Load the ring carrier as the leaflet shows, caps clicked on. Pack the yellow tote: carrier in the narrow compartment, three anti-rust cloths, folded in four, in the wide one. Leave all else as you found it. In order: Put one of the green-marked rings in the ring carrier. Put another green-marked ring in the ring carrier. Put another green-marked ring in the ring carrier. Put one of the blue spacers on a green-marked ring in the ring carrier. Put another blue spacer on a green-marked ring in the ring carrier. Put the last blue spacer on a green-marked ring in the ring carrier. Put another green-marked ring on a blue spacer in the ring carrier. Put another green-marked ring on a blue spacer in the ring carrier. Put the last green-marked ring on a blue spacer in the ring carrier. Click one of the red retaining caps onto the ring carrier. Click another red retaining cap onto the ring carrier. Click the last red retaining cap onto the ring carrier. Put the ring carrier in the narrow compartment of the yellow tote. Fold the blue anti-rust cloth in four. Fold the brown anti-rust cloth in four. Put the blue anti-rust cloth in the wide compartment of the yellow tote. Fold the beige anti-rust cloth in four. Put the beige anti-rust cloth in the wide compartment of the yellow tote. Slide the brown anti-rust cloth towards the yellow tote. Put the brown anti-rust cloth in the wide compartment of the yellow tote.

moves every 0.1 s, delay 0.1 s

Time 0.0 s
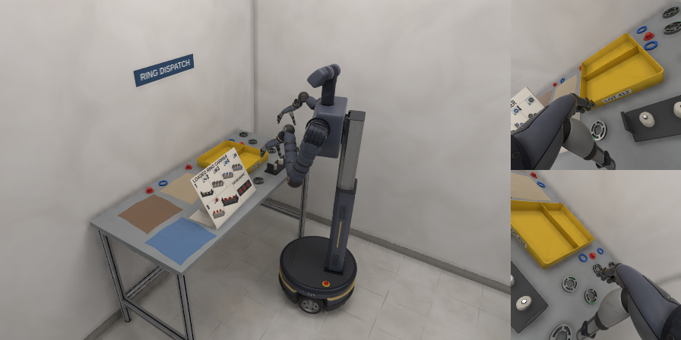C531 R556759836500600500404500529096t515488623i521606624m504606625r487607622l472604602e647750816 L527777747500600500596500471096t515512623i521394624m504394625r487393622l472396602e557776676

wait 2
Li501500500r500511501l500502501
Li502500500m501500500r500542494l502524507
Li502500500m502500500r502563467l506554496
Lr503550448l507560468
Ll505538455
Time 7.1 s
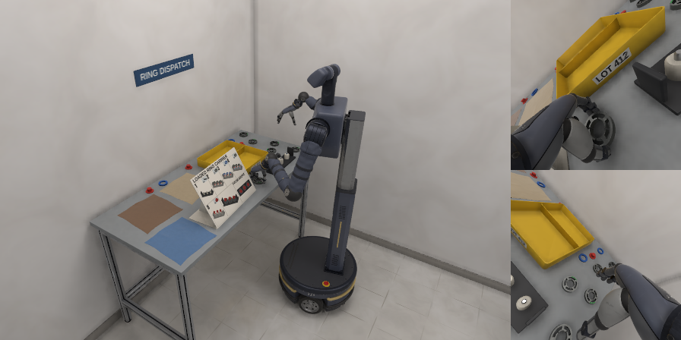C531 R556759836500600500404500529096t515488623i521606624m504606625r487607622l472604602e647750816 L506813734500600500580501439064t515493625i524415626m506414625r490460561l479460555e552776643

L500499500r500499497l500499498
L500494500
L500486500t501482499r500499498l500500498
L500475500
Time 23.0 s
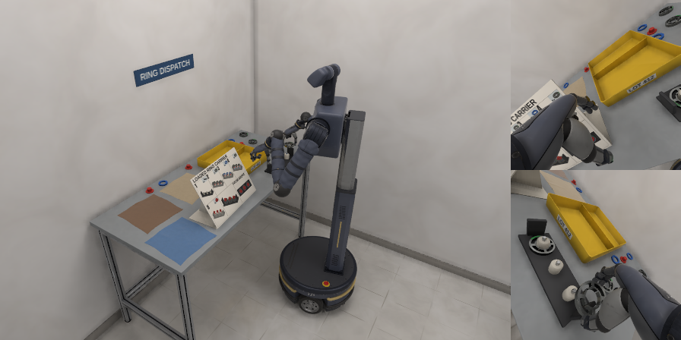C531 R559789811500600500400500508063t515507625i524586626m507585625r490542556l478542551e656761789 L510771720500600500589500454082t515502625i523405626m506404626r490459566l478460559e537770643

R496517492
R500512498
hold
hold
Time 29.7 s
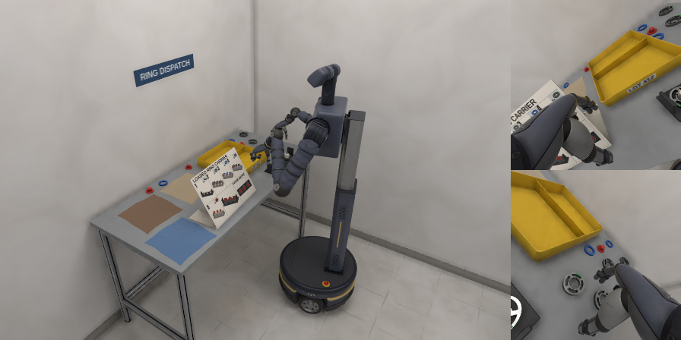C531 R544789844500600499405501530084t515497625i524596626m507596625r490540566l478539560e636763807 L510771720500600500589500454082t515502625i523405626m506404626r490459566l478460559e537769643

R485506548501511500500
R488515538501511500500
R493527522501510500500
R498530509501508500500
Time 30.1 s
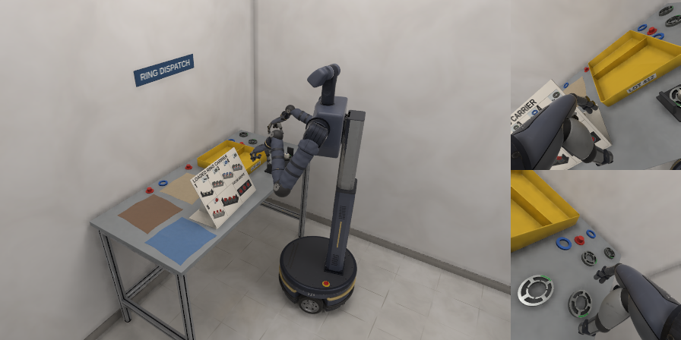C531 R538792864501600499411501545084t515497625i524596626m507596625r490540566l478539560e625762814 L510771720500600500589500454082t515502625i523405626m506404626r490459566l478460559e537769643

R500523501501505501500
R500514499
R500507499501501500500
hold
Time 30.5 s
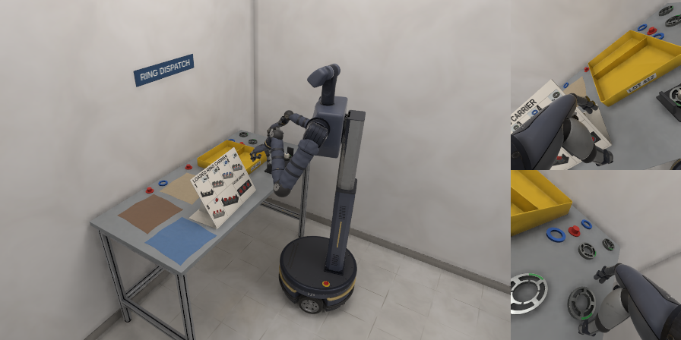C531 R537802866500600499415500552084t515497625i524596626m507596625r490540566l478539560e623765811 L510771720500600500589500454082t515502625i523405626m506404626r490459566l478460559e537769643

hold
hold
R501505499
R501511500
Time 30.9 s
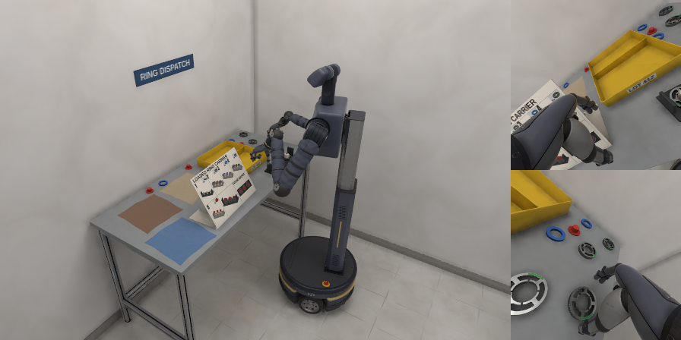C531 R537803866500600500415500553084t515497625i524596626m507596625r490540566l478539560e623765810 L510771720500600500589500454082t515502625i523405626m506404626r490459566l478460559e537769643

R500517500
R500521500
R500519500
R501513500
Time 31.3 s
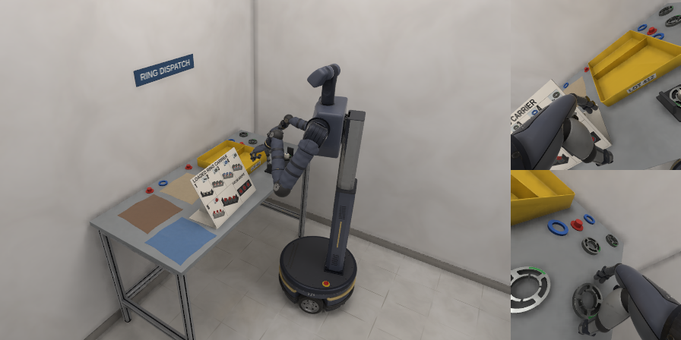C531 R537810866500600500415500553084t515497625i524596626m507596625r490540566l478539560e623766809 L510771720500600500589500454082t515502625i523405626m506404626r490459566l478460559e537769643

R500506500
hold
hold
Rt500503500i500497500m500496500
Rt500511500i500489500m500488500
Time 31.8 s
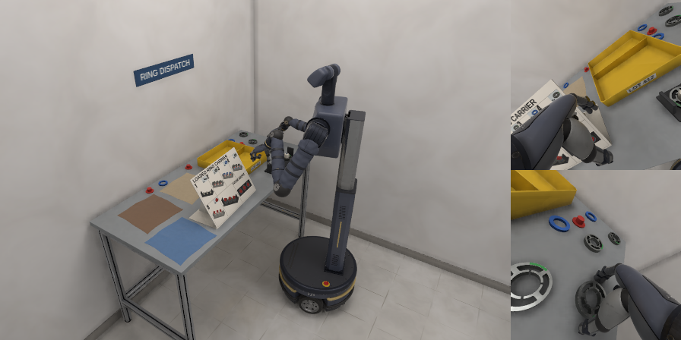C531 R537813866500600500415500553084t515497625i524596626m507596625r490540566l478539560e623767808 L510771720500600500589500454082t515502625i523405626m506404626r490459566l478460559e537769643

Rt500511500m500488500
Rt500510500i500490500m500488500
Rt500499500i500502500m500499500
Rt500506500i499500500m500497499r500500499l501500499
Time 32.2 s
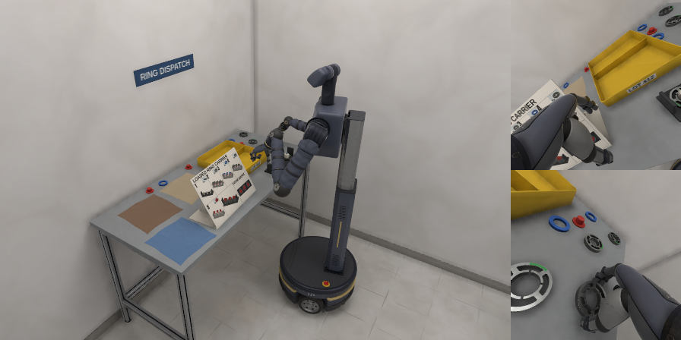C531 R537813866500600500415500553065t515505625i524586626m507586626r490540566l478539560e623767808 L510771720500600500589500454082t515502625i523405626m506404626r490459566l478460559e537769643

Rt500514500i499497500m500495499r500500497l501500497
Rt500518500i499493500m500492499
Rt500516499i500493500r500500497l501500497
Rt501517499i500492500m500490499r500500497l500500498
Rl500500498
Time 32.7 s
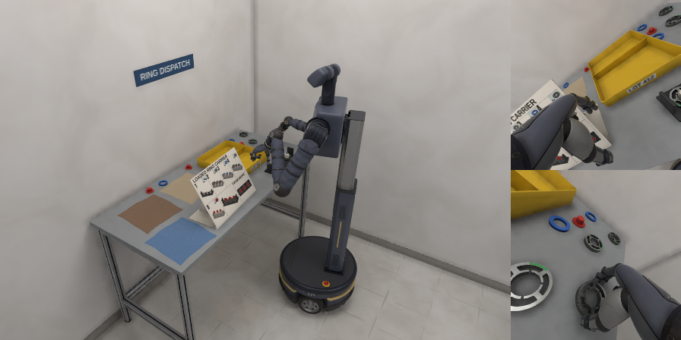C531 R537813866500600500415500553064t515507625i523586626m507586625r490540563l479539557e623767808 L510771720500600500589500454082t515502625i523405626m506404626r490459566l478460559e537769643

Rt501516499r500500497l500500498
Rl500501498
R500499500r500501497l500501498
R500493500
R500485500l500501498
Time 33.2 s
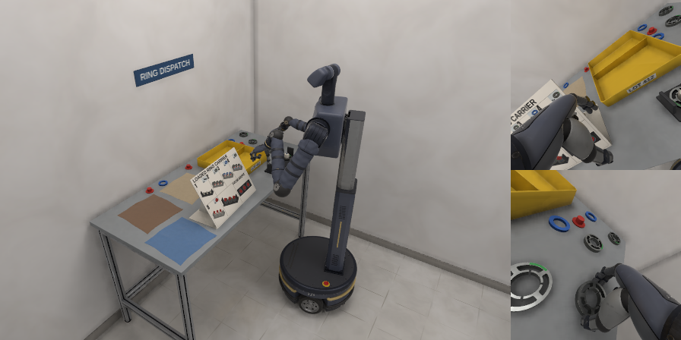C531 R537813866500600500415500553064t515507625i524586626m507586626r490540558l479540553e623767808 L510771720500600500589500454082t515502625i523405626m506404626r490459566l478460559e537769643

R500474500r499501499e501497504
R500464499e501496507
R500455498e501493510
R501453493r500501499l500501499
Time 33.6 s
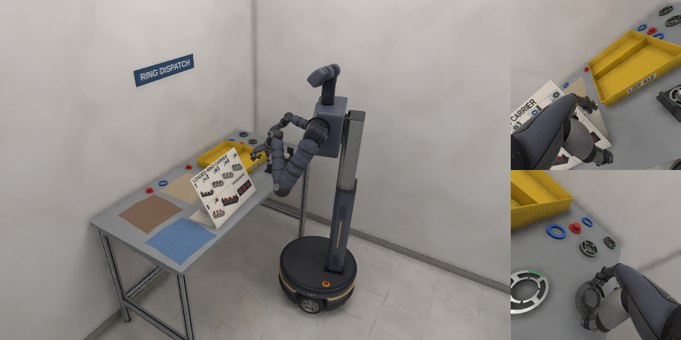C531 R537803866500600500415500553064t515507625i524586626m507586626r490542557l478541551e623765810 L510771720500600500589500454082t515502625i523405626m506404626r490459566l478460559e537770643

R502463479500497500500
R504477463499495500500
R504489453499494500500
R504496450500493499500
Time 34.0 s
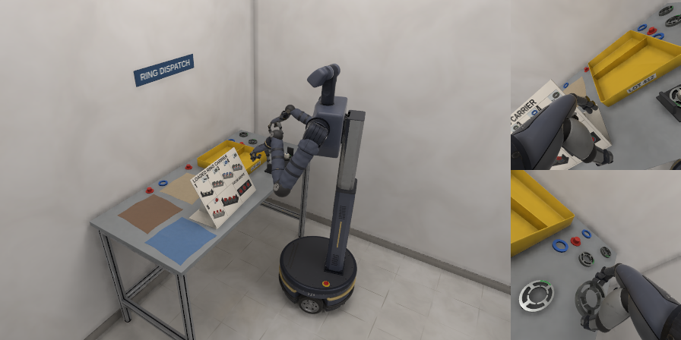C531 R538787858500600500413500550064t515507625i524586626m507586626r490542556l478542551e626764811 L510771720500600500589500454082t515502625i523405626m506404626r490459566l478460559e537770643

R504500449500493499500
R504500450499494500500
R505500450499494500500
R505500450499493500500
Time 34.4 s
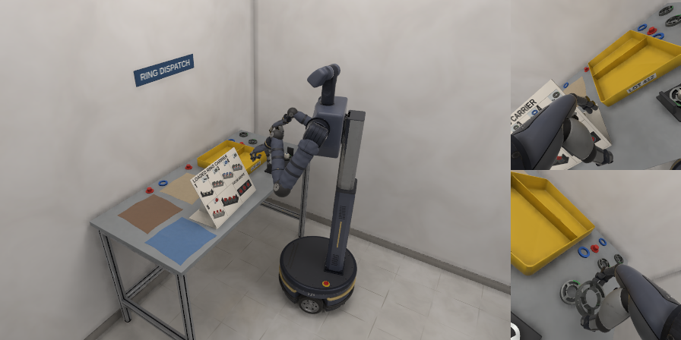C531 R540786836500600501409500541064t515507625i524586626m507586626r490542556l478542551e633767803 L510771720500600500589500454082t515502625i523405626m506404626r490459566l478460559e537770643

R505499450499493500500
R504499450500494500500
R504500449500494500500
R504500450499493500500
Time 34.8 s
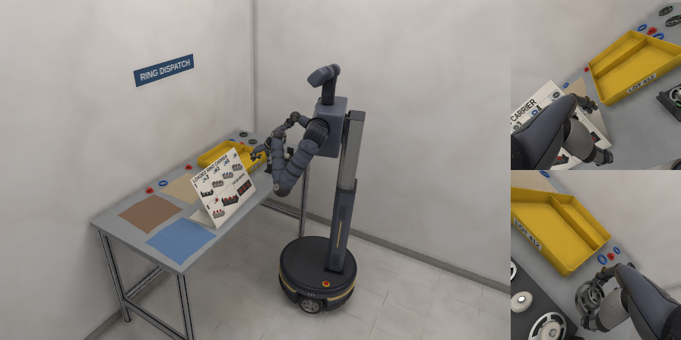C531 R542786815500600500405500532064t515507625i524586626m507586626r490542556l478542551e638769796 L510771720500600500589500454082t515502625i523405626m506404626r490459566l478460559e537770643

R504500450499493500500
R504502452500494500500
R503512465500496500500
R502523479499497500500e511501480
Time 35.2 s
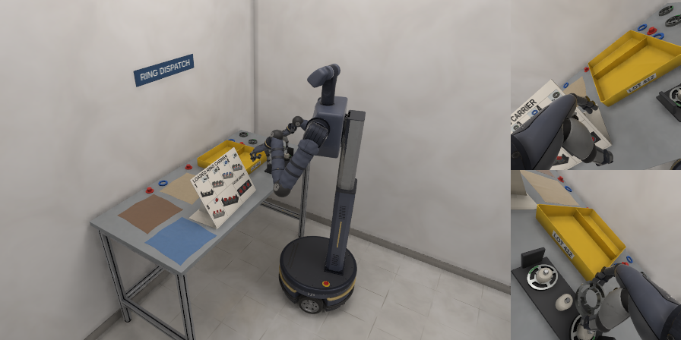C531 R544787793500600500403500523064t515507625i524586626m507586626r490542556l478542551e641771788 L510771720500600500589500454082t515502625i523405626m506404626r490459566l478460559e537770643

R501524491e509500486
R501517498e506499493
R500508500500500500500e503499498
R500502500
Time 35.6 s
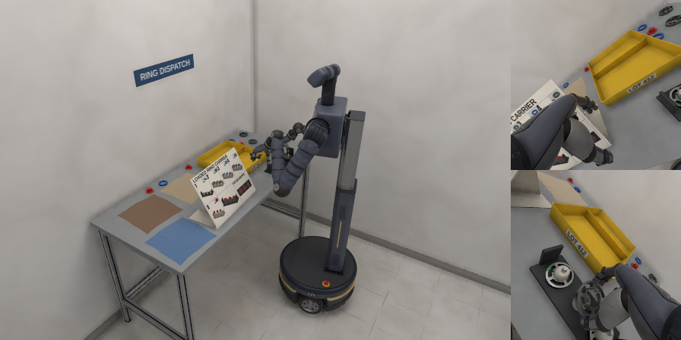C531 R545796788500600500402500521064t515507625i524586626m507586626r490542556l478542551e645771782 L510771720500600500589500454082t515502625i523405626m506404626r490459566l478460559e537770643

hold
hold
R500501500
R500503500
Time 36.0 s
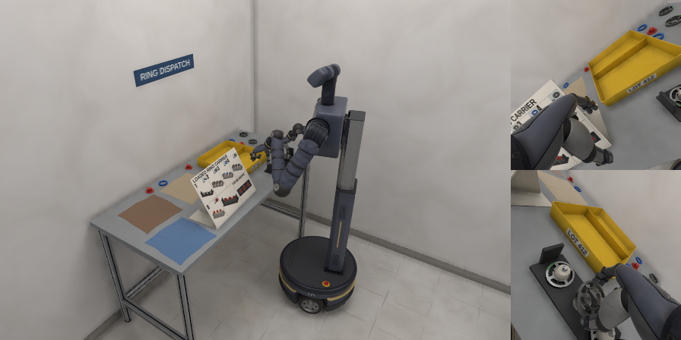C531 R545796788500600500402500521064t515507625i524586626m507586626r490542556l478542551e645771782 L510771720500600500589500454082t515502625i523405626m506404626r490459566l478460559e537770643

R500504499
R500504499
R499505499
R499505500
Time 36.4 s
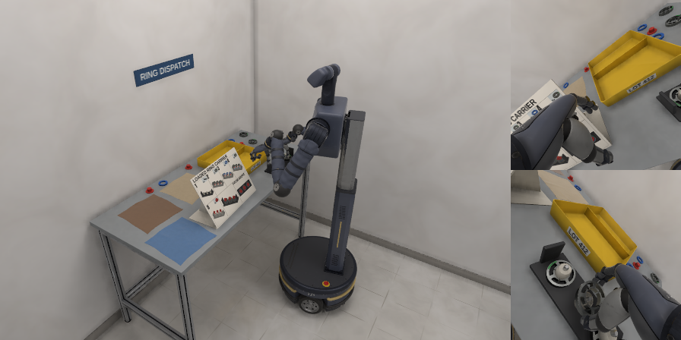C531 R544799788500600500402500521064t515507625i524586626m507586626r490542556l478542551e645771781 L510771720500600500589500454082t515502625i523405626m506404626r490459566l478460559e537770643

R500505500
R501505500
R501505500
R500504500
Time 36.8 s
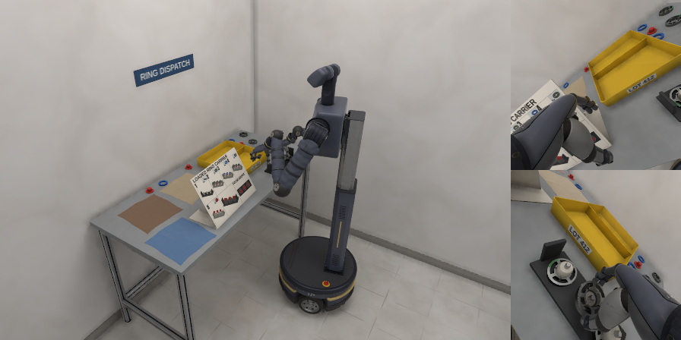C531 R544801788500600500402500521064t515507625i524586626m507586626r490542556l478542551e646770781 L510771720500600500589500454082t515502625i523405626m506404626r490459566l478460559e537770643

R500505500
R500505500
R500505499
R500505499
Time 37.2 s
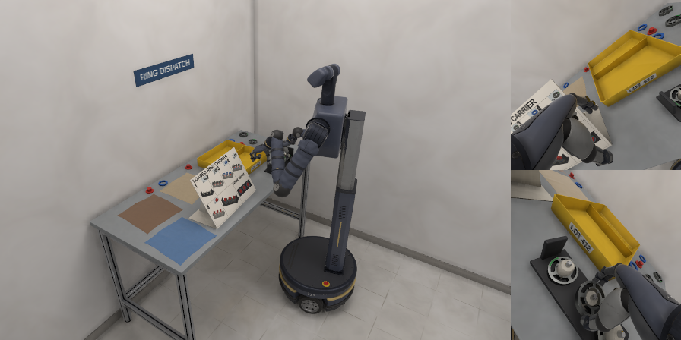C531 R544803788500600500402500521064t515507625i524586626m507586626r490542556l478542551e646770780 L510771720500600500589500454082t515502625i523405626m506404626r490459566l478460559e537770643

R500505500
R500505500
R500505500
R500505500
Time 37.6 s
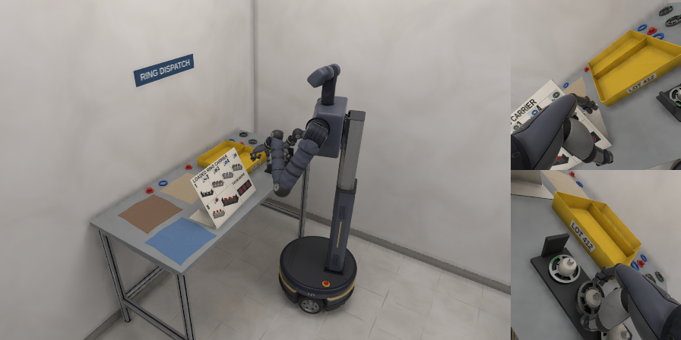C531 R544806787500600500402500521064t515507625i524586626m507586626r490542556l478542551e647770780 L510771720500600500589500454082t515502625i523405626m506404626r490459566l478460559e537770643

R501504500
R501504500
R500505500
R499505500
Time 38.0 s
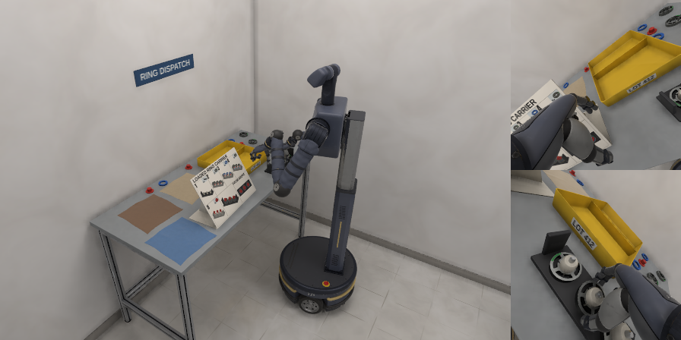C531 R544808788500600500402500521064t515507625i524586626m507586626r490542556l478542551e647770779 L510771720500600500589500454082t515502625i523405626m506404626r490459566l478460559e537770643

R500505500
R500505500
R500504499
hold
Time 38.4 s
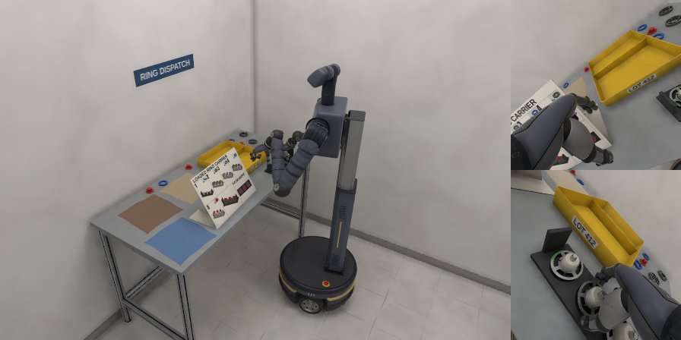C531 R544810788500600500402500521064t515507625i524586626m507586625r490542556l478542551e647770779 L510771720500600500589500454082t515502625i523405626m506404626r490459566l478460559e537770643

R500499500
hold
R500500500
hold
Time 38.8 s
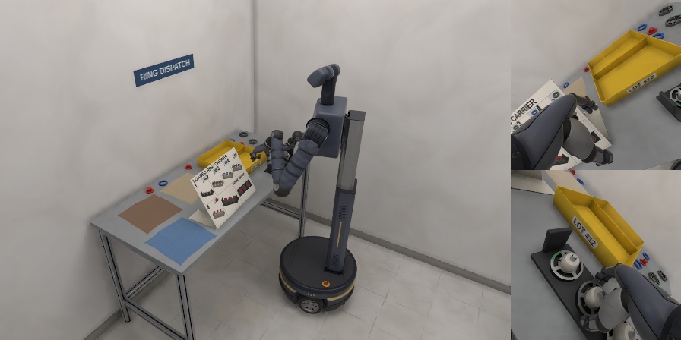C531 R544810788500600500402500521064t515507625i524586626m507585626r490542556l478542551e647770779 L510771720500600500589500454082t515502625i523405626m506404626r490459566l478460559e537770643

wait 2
Rt501509500i499496500m500495499
Rt500501500i500499500m500499500
Rt500499500i500501500m500501500
Rt500498500i500503500m500503500
Rt500497500i500504500m500504500
Rt500494500i500506500m500508500r500499502l500499501
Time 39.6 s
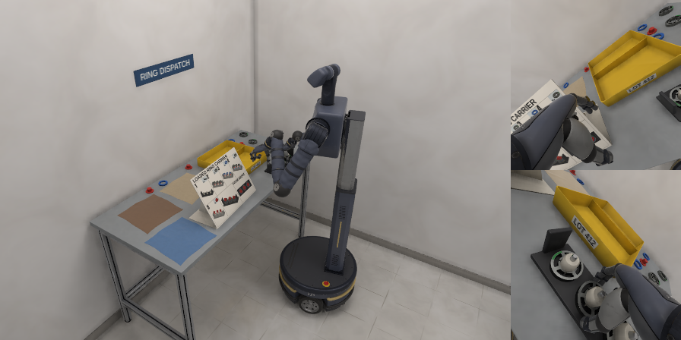C531 R544810788500600500402500521069t515504625i524588626m507588626r490542556l478542551e647770779 L510771720500600500589500454082t515502625i523405626m506404626r490459566l478460559e537770643

Rt500495500m500506500r500499504l500499503
Rl501497504
Rr500499506l501498505
Rr500499505l500499502
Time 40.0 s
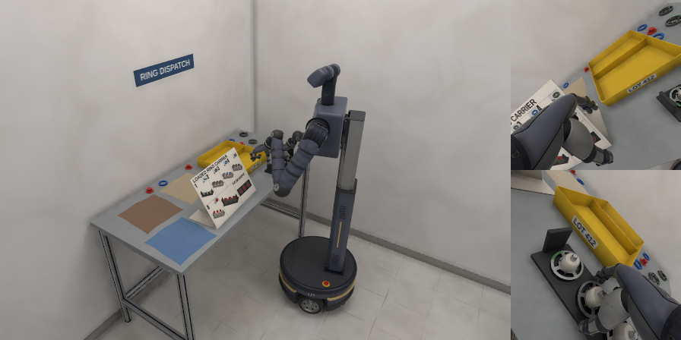C531 R544810788500600500402500521080t515499625i524593626m507594626r490541560l478540554e647770779 L510771720500600500589500454082t515502625i523405626m506404626r490459566l478460559e537770643

Ri500501500r500499505l500500502
Rr500500502l500500502
Rr500500502
R500497500l501500502
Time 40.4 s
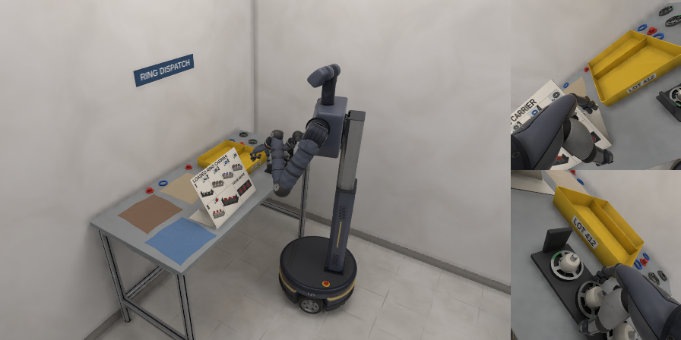C531 R544810788500600500402500521080t515499625i524594626m507595626r490540565l478539557e647770779 L510771720500600500589500454082t515502625i523405626m506404626r490459566l478460559e537770643

R500491500
R500481500l501500501
R500471500l500500501
R497463499t500504500i500497500m500496500
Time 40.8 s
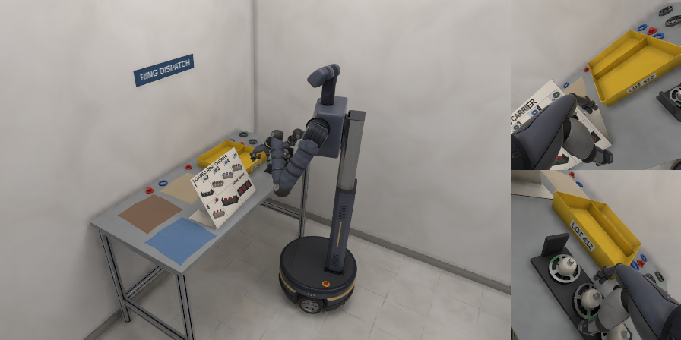C531 R544804788500600500402500521080t515499625i524594626m507595626r490540566l479539559e647770780 L510771720500600500589500454082t515502625i523405626m506404626r490459566l478460559e537770643

R491457498501500501500
R482457497501499504500
R472462495501498507500t500502500
R465468494502497509500t500501500
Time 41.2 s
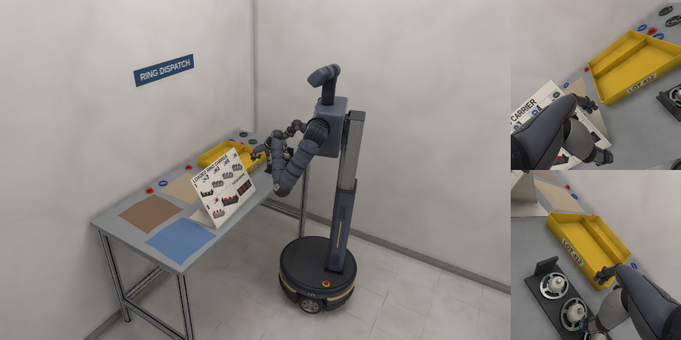C531 R539786787495600501402495520073t515503625i524591626m507591626r490540566l479539559e639773784 L510771720500600500589500454082t515502625i523405626m506404626r490459566l478460559e537770643

R461472494502497511500t500504500i500499500m500497500r500500499
R459474493502497511500t499500500m500499500r500500499
R459474493502498511500t500504500m500498500
R461475493501498510500t500498500m500501500r500500501
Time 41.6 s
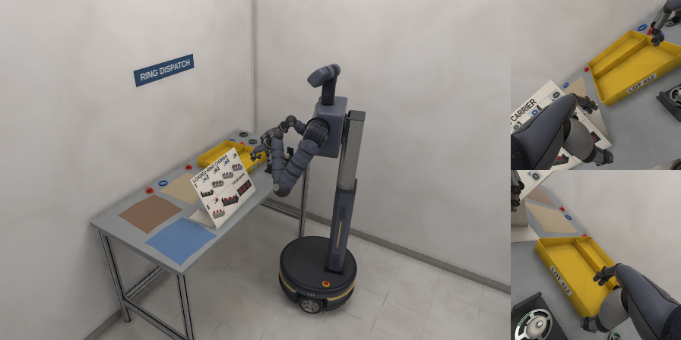C531 R521774784480598504403480515070t515505625i524591626m507589626r490540566l479539559e622777786 L510771720500600500589500454082t515502625i523405626m506404626r490459566l478460559e537770643

R466478494501498509500
R473483495501498508500
R481488497501498506500
R489493498
